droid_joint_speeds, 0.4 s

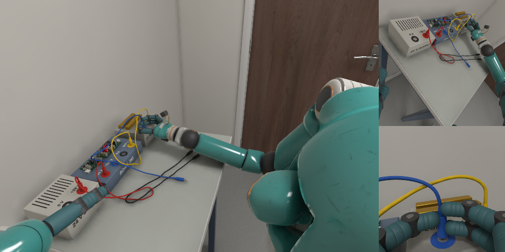R joints 24 20 8 87 -32 -17 139, 650 -422 94, 97 -25 4, -25 -97 -1, 3, tips 0 -11 130, 12 7 132, -12 10 131. L joints 47 59 -3 114 -82 79 -74, 459 173 279, 32 -74 -59, -65 -63 43, 126, tips 0 75 145, 12 -74 147, -12 -74 147. Torso joints 481. Base. Camera 202 327 574, 27 -82 -51, -96 -29 -3

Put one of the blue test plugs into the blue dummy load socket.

[0.00, -0.02, 0.02, -0.02, -0.02, 0.03, 0.00, 1.00, 0.000, 0.003, -0.002, 0.000, -0.003, -0.002, 0.000, 0.000, 0.000, 0.01, 0.00, 0.00, 0.00, 0.00, 0.00, 0.00, 0.00, 0.000, 0.000, 0.000, 0.000, 0.000, 0.000, 0.000, 0.000, 0.000, -0.001, 0.000, 0.000, 0.000]
